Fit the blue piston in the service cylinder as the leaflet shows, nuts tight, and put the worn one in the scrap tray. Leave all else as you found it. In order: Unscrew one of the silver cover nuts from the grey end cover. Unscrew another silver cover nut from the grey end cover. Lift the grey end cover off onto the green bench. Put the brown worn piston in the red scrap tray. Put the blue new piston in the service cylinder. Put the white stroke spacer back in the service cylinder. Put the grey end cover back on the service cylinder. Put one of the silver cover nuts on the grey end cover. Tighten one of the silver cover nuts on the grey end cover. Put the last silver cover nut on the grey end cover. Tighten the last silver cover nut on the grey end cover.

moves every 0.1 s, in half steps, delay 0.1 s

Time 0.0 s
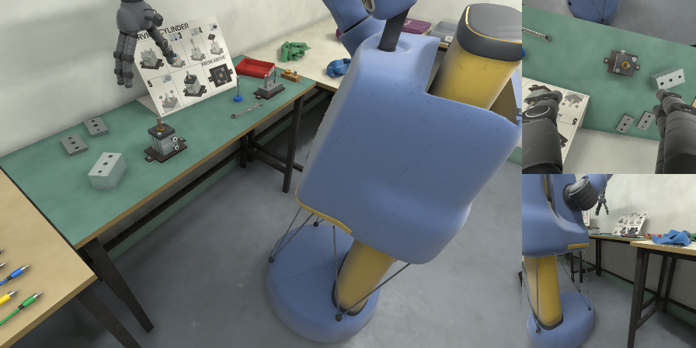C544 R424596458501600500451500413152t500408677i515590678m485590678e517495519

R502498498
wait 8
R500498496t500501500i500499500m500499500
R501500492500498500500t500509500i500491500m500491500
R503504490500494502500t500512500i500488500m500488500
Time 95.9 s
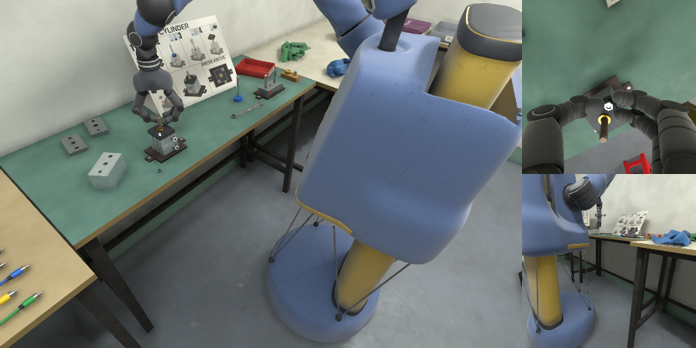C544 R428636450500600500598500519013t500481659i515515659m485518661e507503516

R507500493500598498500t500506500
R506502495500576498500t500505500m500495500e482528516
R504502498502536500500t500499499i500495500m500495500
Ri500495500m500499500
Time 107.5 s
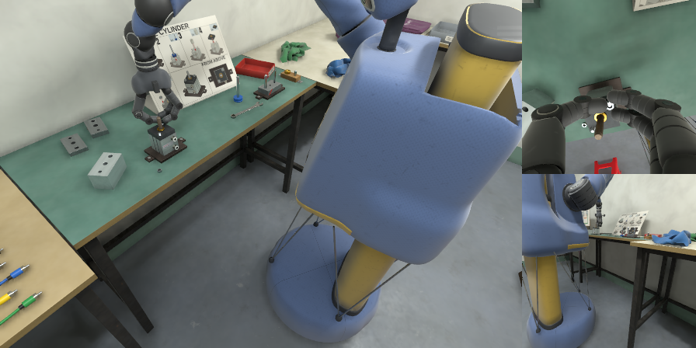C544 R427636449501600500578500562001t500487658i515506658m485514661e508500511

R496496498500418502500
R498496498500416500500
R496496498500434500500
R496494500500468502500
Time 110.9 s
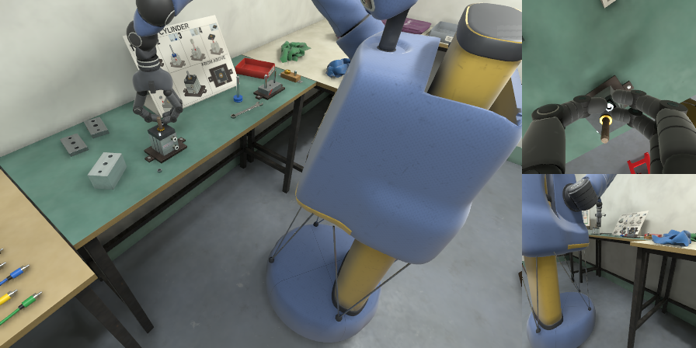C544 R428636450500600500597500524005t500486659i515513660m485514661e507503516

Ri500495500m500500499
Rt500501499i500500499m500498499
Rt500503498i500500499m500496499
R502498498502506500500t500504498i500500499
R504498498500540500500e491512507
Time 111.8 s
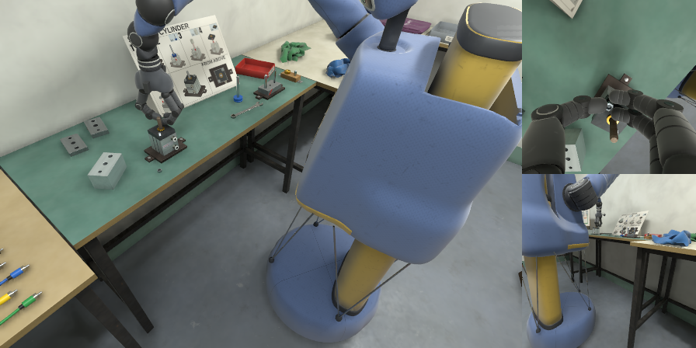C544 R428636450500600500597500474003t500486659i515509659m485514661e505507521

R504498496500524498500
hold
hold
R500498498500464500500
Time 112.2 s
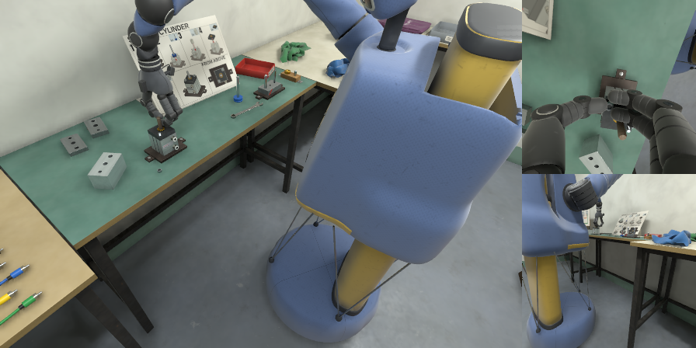C544 R429636450500600500585500448002t500486659i515508658m485514661e503510523

R498498498500428500500
R498498498502416502500e513474470
R496498496502416502500
R496498496500416500500e511474469
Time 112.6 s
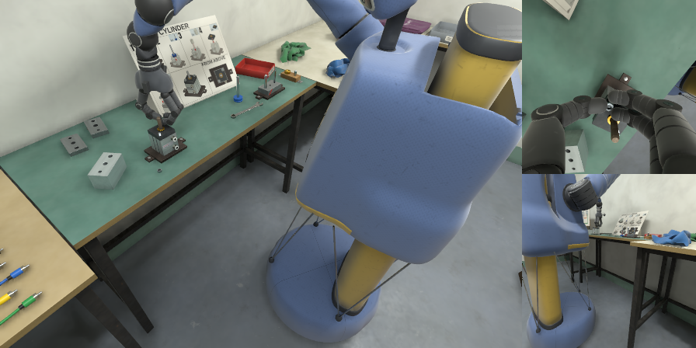C544 R428636450500600500599500488002t500486659i515508658m485514661e505506519

R496498496500418500500
R498498496500418502500
R497496494500418500500
R495496494500418500500
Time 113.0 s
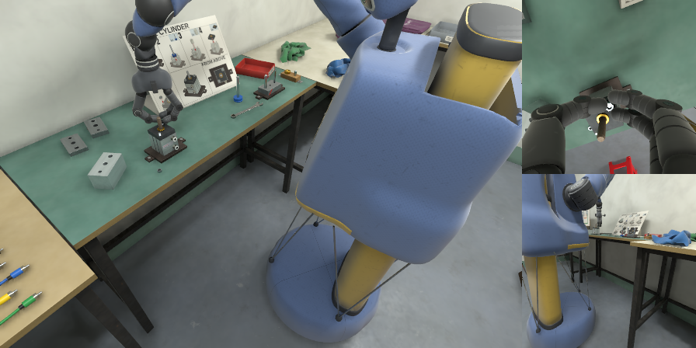C544 R427636450500600500587500550002t500486659i515508658m485514661e508500513

R495498494500416502500e512476460
R499496494500418502500
R499496494502426500500
R498496498500454500500
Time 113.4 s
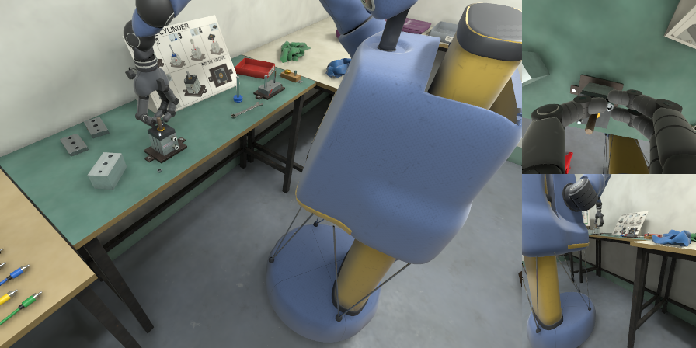C544 R426635449500600500541500591002t500486658i515508658m485514661e511495504

R500492498500484500500
R500488500
R502488498
R502486498
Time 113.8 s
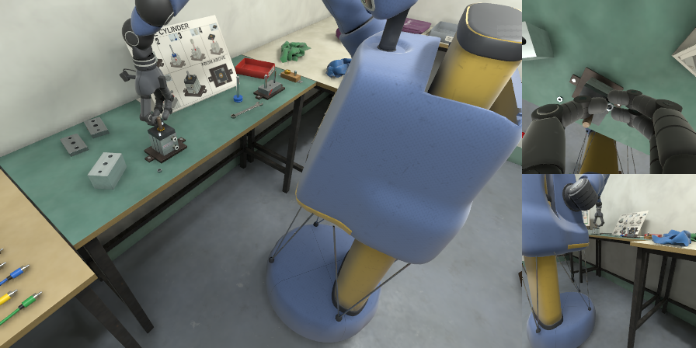C544 R426634449500600500520500598002t500486659i515508658m485514661e512493501

R502486498
R502490498
hold
hold
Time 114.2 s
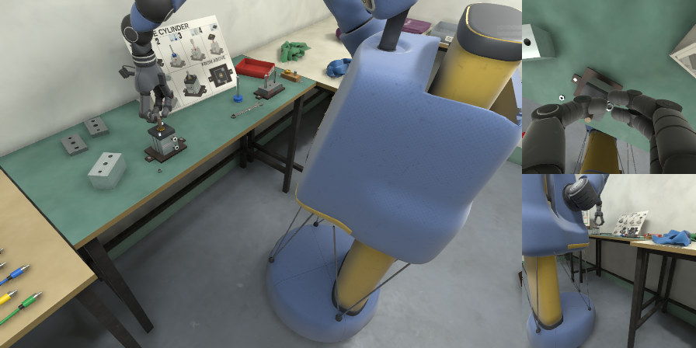C544 R426632449500600500521500598002t500486659i515508658m485514661e514492501

R501498508500502500500
R500502522500506502500
R502514538500516502500
R503526550500526500500
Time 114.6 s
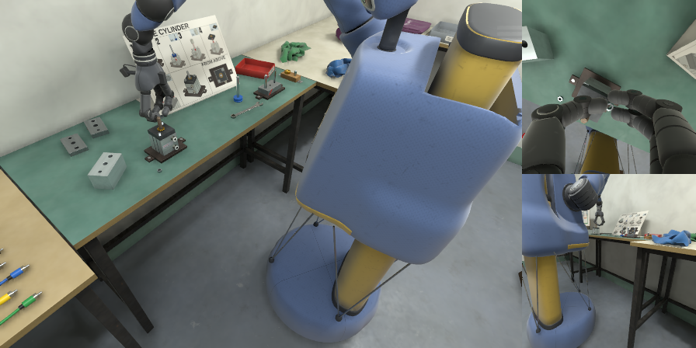C544 R426632451500600500523500597002t500486659i515508658m485514661e514492503

R501536562500538500500
R501542568500548500500e486534560
R503548562500546500500e486536556
R503550550500538500500e483536546
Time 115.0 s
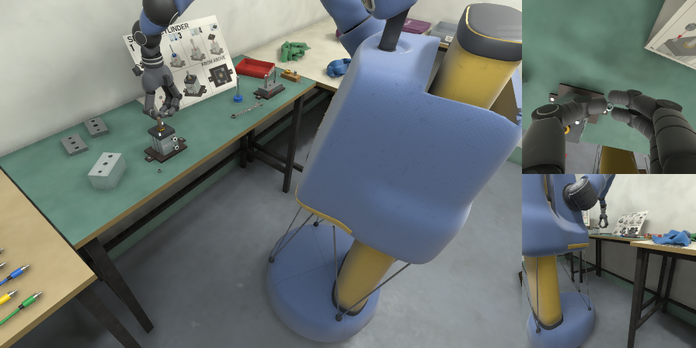C544 R426640464500600500549500587002t500486659i515508658m485514661e512497515

R502550534500528500500
R500546520502518500500
R501540510t500504498m500493496
R502534504
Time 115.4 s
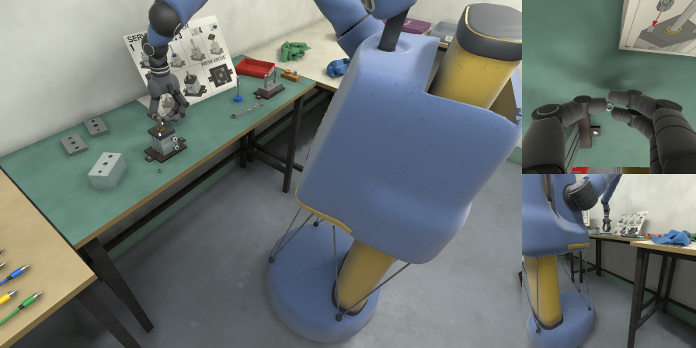C544 R427652473500600500567500574002t500486659i515508658m485514661e508504523

R502524502500500502500
R500516500t500503499m500495497
R500508498t500501499m500498499
Rt500499500i500501500m500501500
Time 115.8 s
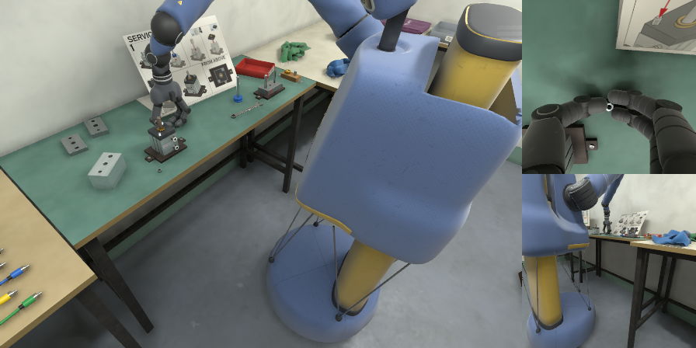C544 R427658474500600500568500573002t500486659i515508658m485514661e506508524

Rt500498500i500503500m500502500
Rt500496500i500504500m500504500
Rt500495500i500505500m500505500
Rt500494500i500509501m500508500
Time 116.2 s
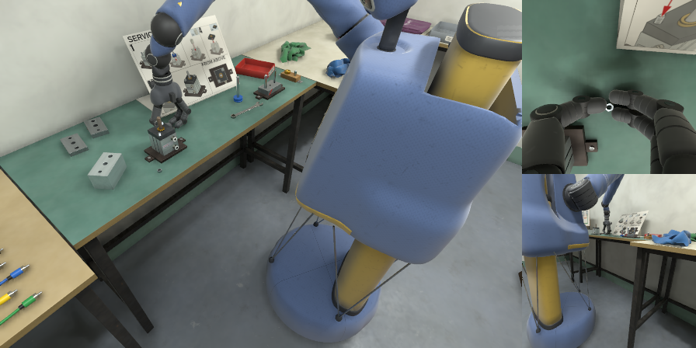C544 R427658474500600500568500573006t500484659i515510658m485515660e506508524

R502496498i500508501m500507500
Ri500506501m500506500
Ri500503501m500499500
hold
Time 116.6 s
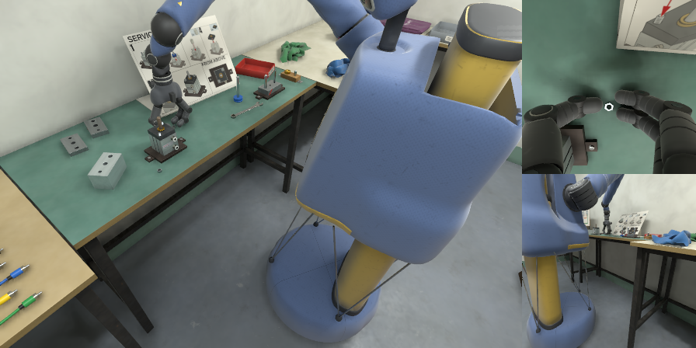C544 R427658474500600500568500573020t500479659i515518659m485523660e506508524

hold
R500490498t500496500i500505500m500502500
R500480498t500488500i500513500m500511500
R502468496t500483506i500521510m500520510
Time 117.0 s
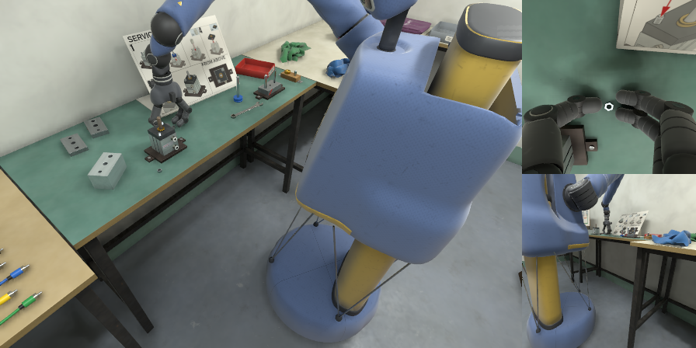C544 R427657474500600500568500573021t500478659i515520660m485521660e506508524

R501460492t500482514i500517514m500517514
R502450484t500487514e516476484
R503442475i500506507m500507507e518472478
R502438464500496500500t500497504i500505504m500504504e515472474
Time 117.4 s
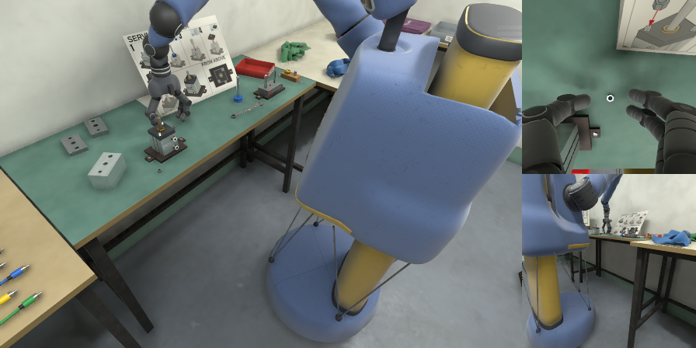C544 R427649473500600500568500573061t500457671i515541672m485541673e510503523

R503438453500494500500
R504442445m500501501
R504444441500496498500
R503446439500494498500t500499500
